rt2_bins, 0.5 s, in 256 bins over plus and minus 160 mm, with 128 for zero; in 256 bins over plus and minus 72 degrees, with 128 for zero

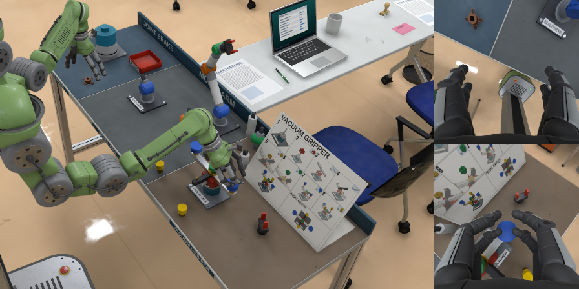R 686 -268 175, 42 -38 -82, -67 -74 0, 16, tips 18 -15 147, 18 16 147, -18 17 146, -18 -17 146. L 440 476 185, 3 0 -100, 53 -85 1, 126, tips 18 74 147, 18 -74 147, -18 -74 147, -18 74 147. Base. Camera -2 -1156 1400, 40 60 -70, 87 -50 7

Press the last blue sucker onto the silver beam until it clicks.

0 125 129 113 128 128 128 255 128 151 118 128 98 112 128 100 113 128 158 113 128 128 128 128 128 128 0 128 128 128 128 128 128 128 128 128 128 128 128 128 128 128
